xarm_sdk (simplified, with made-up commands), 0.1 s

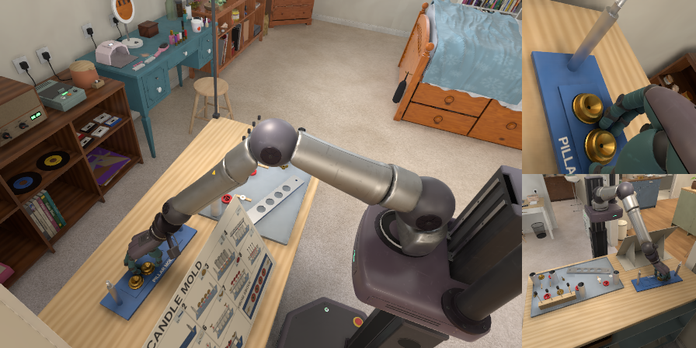R 697 199 32, 0 0 -100, 77 63 0, 38, tips 14 20 125, 24 73 125, 6 73 125, -10 40 66, -21 39 60. Base. Camera 279 539 891, 20 -69 -70, -93 -35 8
arm.set_servo_cartesian([696.8, 199.3, 31.8, 179.9, 0.0, 129.4])
arm.set_gripper_position(339)
arm.move_thumb(14.5, 19.9, 124.6)
arm.move_index(24.1, 73.1, 125.5)
arm.move_middle(6.0, 73.1, 125.1)
arm.move_ring(-10.2, 39.9, 66.2)
arm.move_little(-21.0, 38.9, 59.9)
base.move(0.0, 0.0, 0.0)

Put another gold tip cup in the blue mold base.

arm.set_servo_cartesian([697.4, 199.2, 56.7, 179.9, 0.0, 129.4])
arm.set_gripper_position(370)
arm.move_thumb(15.5, 17.9, 124.6)
arm.move_index(24.1, 75.1, 125.5)
arm.move_middle(6.0, 75.1, 125.1)
arm.move_ring(-10.2, 39.9, 66.3)
arm.move_little(-20.6, 38.9, 60.0)
base.move(-0.2, -0.1, 0.0)
